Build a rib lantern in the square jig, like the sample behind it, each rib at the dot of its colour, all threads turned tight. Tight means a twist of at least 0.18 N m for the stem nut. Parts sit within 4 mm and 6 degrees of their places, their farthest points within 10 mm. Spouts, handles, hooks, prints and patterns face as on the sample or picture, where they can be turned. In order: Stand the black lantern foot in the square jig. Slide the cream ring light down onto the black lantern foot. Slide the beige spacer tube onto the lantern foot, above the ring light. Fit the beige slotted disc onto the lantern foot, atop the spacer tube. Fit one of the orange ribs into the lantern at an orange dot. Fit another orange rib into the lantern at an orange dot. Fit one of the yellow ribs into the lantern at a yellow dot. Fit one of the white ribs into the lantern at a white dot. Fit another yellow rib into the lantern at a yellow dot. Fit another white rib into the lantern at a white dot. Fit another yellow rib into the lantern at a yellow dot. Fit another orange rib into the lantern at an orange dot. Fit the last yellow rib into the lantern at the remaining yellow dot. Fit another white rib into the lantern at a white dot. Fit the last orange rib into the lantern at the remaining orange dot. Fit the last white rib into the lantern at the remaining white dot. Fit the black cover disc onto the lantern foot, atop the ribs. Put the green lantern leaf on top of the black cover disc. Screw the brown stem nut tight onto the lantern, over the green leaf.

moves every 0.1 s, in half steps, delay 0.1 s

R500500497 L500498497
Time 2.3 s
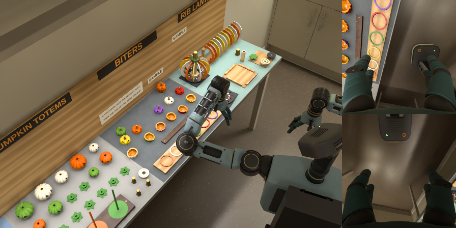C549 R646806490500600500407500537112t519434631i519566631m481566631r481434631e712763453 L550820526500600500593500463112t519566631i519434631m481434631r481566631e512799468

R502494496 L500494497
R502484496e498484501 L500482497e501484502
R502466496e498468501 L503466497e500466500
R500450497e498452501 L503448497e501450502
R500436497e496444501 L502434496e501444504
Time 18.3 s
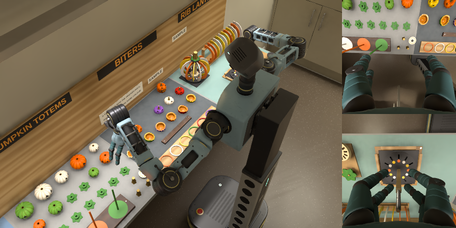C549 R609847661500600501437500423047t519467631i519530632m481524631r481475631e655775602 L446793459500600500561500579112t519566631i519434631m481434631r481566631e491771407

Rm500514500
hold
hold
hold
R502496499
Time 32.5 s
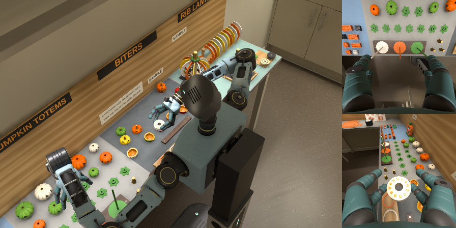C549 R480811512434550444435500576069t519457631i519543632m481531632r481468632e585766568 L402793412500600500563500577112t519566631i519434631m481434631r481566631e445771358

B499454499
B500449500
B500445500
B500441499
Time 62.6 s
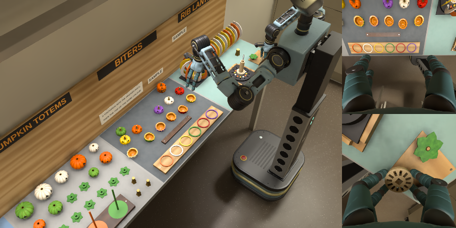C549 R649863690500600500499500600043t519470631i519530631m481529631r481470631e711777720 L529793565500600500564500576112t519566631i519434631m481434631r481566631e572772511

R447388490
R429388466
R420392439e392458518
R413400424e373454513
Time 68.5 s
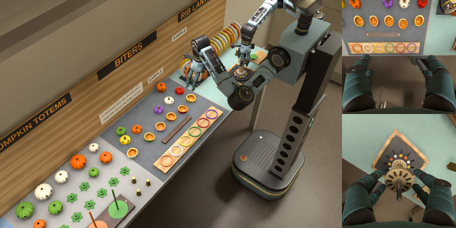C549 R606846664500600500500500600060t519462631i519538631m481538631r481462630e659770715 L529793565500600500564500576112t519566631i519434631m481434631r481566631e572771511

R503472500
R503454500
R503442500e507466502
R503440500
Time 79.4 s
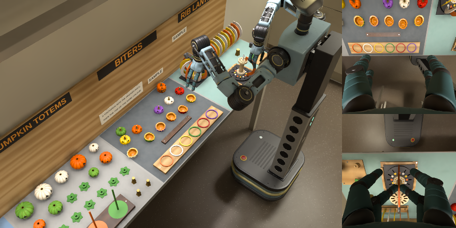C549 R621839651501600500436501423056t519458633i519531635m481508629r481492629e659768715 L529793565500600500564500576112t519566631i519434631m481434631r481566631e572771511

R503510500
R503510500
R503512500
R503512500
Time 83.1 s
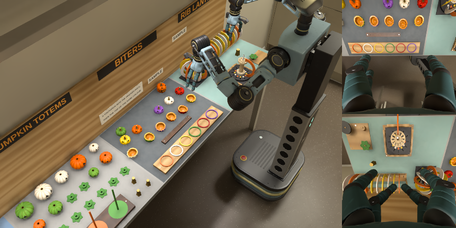C549 R584804680502600499436500423087t519448631i519551631m481512631r481488631e654756710 L529793565500600500564500576112t519566631i519434631m481434631r481566631e572772511

R422548566
R445596546
R466628531
R484644519
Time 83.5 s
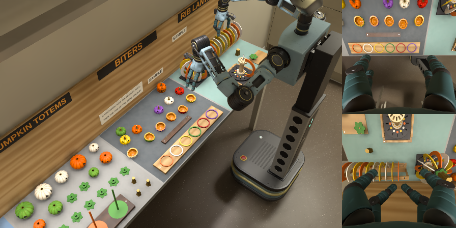C549 R569809692501600499436500423087t519448631i519551631m481512631r481488631e645760703 L528793565500600500564500576112t519566631i519434631m481434631r481566631e572771511

R495642509e491562495
R500624506
R501598502
R503572500
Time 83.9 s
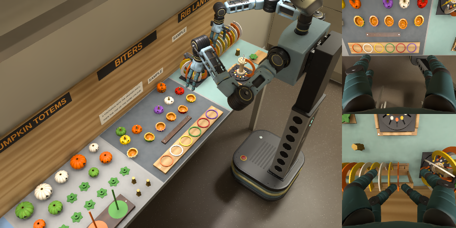C549 R566832694501600499436500423087t519448631i519551631m481512631r481488631e642770702 L529793565500600500564500576112t519566631i519434631m481434631r481566631e572771511

R504556499
R504538499
R503522500
R503508500
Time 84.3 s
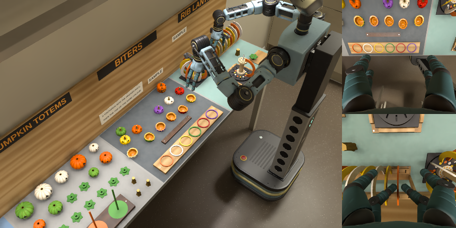C549 R566843694501600500436500423087t519448631i519551631m481512631r481488631e642775701 L529793565500600500564500576112t519566631i519434631m481434631r481566631e572771511

hold
hold
hold
R501498504
R498498510
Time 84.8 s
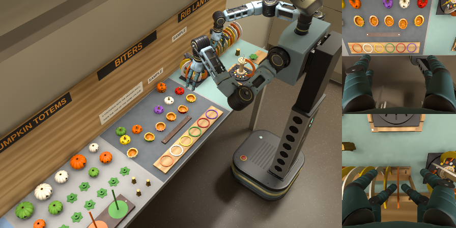C549 R566844694500600500436500423087t519448631i519551631m481512631r481488631e642776701 L529793565500600500564500576112t519566631i519434631m481434631r481566631e572771511

hold
hold
hold
hold
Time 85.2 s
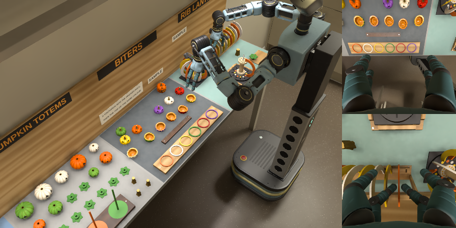C549 R566844695500600500436500423087t519448631i519551631m481512631r481488631e641776701 L529793565500600500564500576112t519566631i519434631m481434631r481566631e572771511

Rm500494498r500506498
hold
Rm500494498r500506498
Rm500494497r500506497
Rm500494497r500506497
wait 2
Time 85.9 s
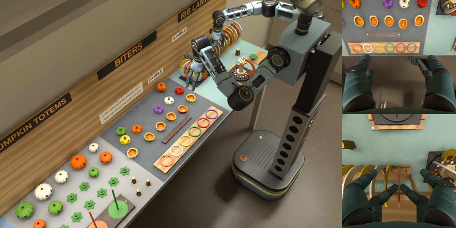C549 R566844695500600500436500423087t519448631i519551631m481508629r481492629e641776701 L529793565500600500564500576112t519566631i519434631m481434631r481566631e572771511

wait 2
R503484500
R504468499
R506444495500506500500
R511428485500514500500
R523418465500532500500e514454514
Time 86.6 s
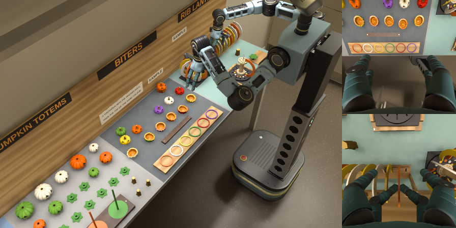C549 R566840695500600500436500423087t519448631i519551631m481508629r481492629e642774701 L529793565500600500564500576112t519566631i519434631m481434631r481566631e572771511

R535418445500552500500e524450519
R546428427500570500500e524454519
R551442418497580500500e521464516
R554458412497586500500e519474513
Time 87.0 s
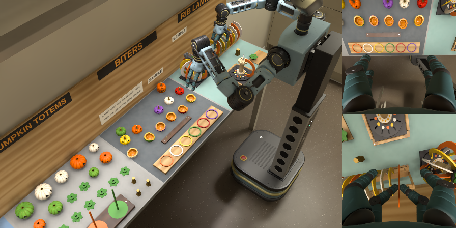C549 R570827688500600500419500442087t519448631i519551631m481508629r481492629e645767705 L529793565500600500564500576112t519566631i519434631m481434631r481566631e572772511

R556468411497588500500e511476507
R557474410497588500500e508476504
R559478409496588498500
R559482409496590498500
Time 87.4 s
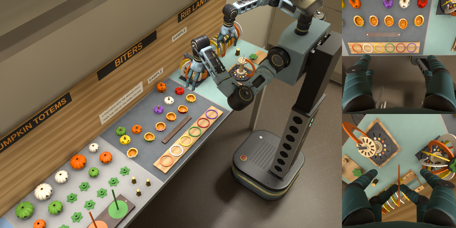C549 R579821673499600500401499487087t519448631i519551631m481508629r481492629e648762707 L529793565500600500564500576112t519566631i519434631m481434631r481566631e572772511

R556486408496588498500
R553496414497584500500
R549508422497576500500e488486486
R538538439499560498500
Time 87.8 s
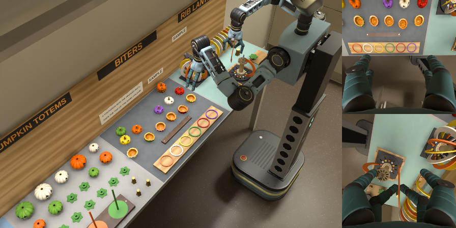C549 R587818658499600499407499537087t519448631i519551631m481508629r481492629e648759706 L529793565500600500564500576112t519566631i519434631m481434631r481566631e572771511

R529568457499542498500
R516588476499524498500
R511592488498512501500
R506576498
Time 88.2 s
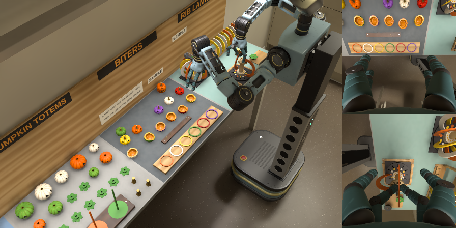C549 R592827649499600499422500562087t519448631i519551631m481508629r481492629e646761704 L529793565500600500564500576112t519566631i519434631m481434631r481566631e572772511

R504554499
R504530499
hold
hold
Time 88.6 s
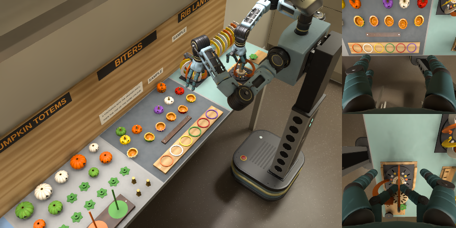C549 R593838649499600499423500564087t519448631i519551631m481508629r481492629e645766704 L529793565500600500564500576112t519566631i519434631m481434631r481566631e572772511

hold
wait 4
R503500503499500498500
R503502503
R504506502
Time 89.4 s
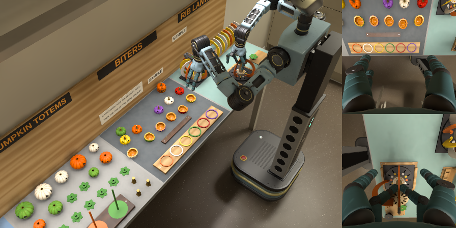C549 R593839649499600499423500564087t519448631i519551631m481508629r481492629e645766704 L529793565500600500564500576112t519566631i519434631m481434631r481566631e572772511

R504508502
R503510500
R503512500
R503512500
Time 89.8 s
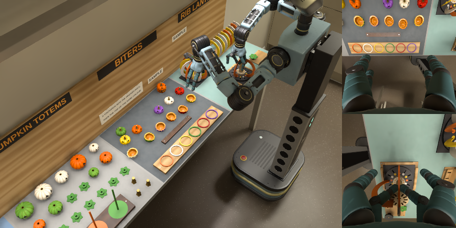C549 R593840649499600498423501564087t519448631i519551631m481508629r481492629e645767704 L529793565500600500564500576112t519566631i519434631m481434631r481566631e572772511

R503512500500500500500
R503512500
R503510500e497496497
Re499494498
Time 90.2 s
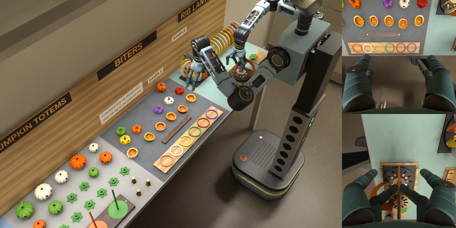C549 R593842649500600498423501564087t519448631i519551631m481508629r481492629e644768704 L529793565500600500564500576112t519566631i519434631m481434631r481566631e572772511

hold
hold
hold
hold
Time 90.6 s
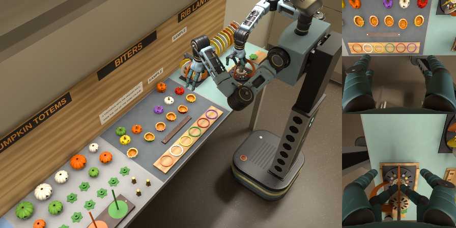C549 R593843649500600498423501564087t519448631i519551631m481508629r481492629e644767704 L529793565500600500564500576112t519566631i519434631m481434631r481566631e572772511

Rm500503500r500497500
hold
hold
Rm500503500r500497500
Rm500502501r500498501
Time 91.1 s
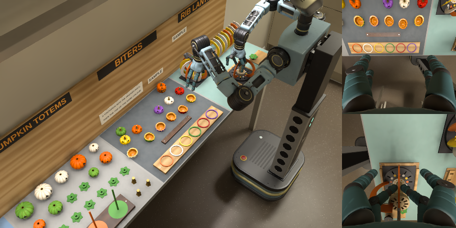C549 R593843649500600498423501564087t519448631i519551631m481512629r481488629e644767704 L529793565500600500564500576112t519566631i519434631m481434631r481566631e572772511

hold
Rm500500501r500500501
hold
Rm500500501r500500501
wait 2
R503476500
R503450503500498500500
R498416510500492500500
R494396524500480500500
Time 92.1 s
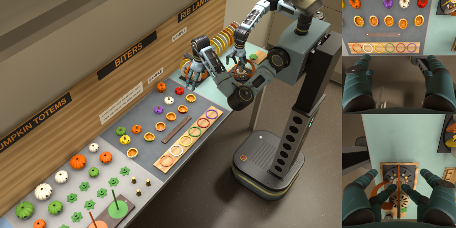C549 R593840649499600498423501563087t519448631i519551631m481513631r481487631e645766704 L529793565500600500564500576112t519566631i519434631m481434631r481566631e572772511

R483396545500460500500
R474408569502440499500
R466428586502424499500
R462440597502416499500e516486510
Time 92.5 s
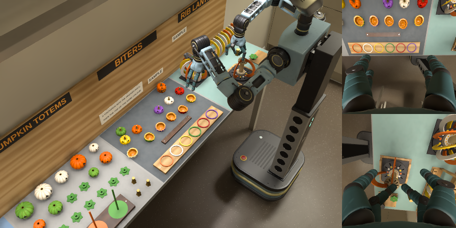C549 R590824655500600498412501548087t519448631i519551631m481513631r481487631e648760706 L529793565500600500564500576112t519566631i519434631m481434631r481566631e572772511

R460452599501412502500e512490508
R462456600501412502500
R460460602501410502500
R460462602503410500500
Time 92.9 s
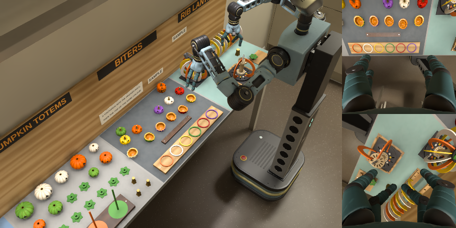C549 R583814672500600498400500500087t519448631i519551631m481513631r481487631e651758708 L529793565500600500564500576112t519566631i519434631m481434631r481566631e572771511

R460468602503410500500
R460474599503412503500
R465494589503420503500
R472518576503434503500
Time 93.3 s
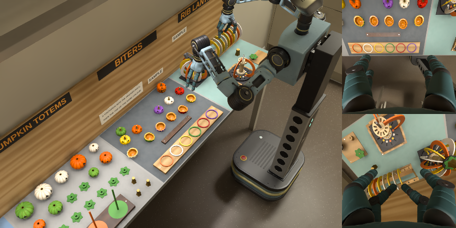C549 R576809689501600499413500451087t519448631i519551631m481513631r481487631e650759708 L529793565500600500564500576112t519566631i519434631m481434631r481566631e572771511

R481564555501452502500e484528493
R487606537501468502500e483544496
R493634519503480500500e489554496
R498640510
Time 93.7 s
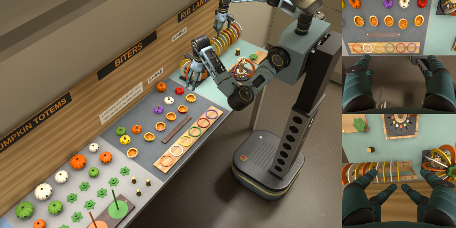C549 R572816699501600499433499426087t519448631i519551631m481513631r481487631e648763707 L529793565500600500564500576112t519566631i519434631m481434631r481566631e572772511

R501622502
R503596500
R504570499
R504552499500500503500
